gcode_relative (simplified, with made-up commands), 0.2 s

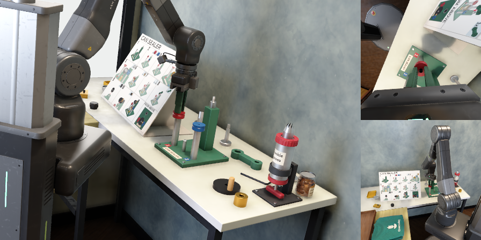R 347 -288 142, 0 0 -100, 99 -17 0, 17. Base. Camera -1194 -546 642, 93 15 -33, 21 -97 14

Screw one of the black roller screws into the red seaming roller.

G91 G1 X0.4 Y0.1 Z0.4 A0.0 B0.0 C25.5 S16.8
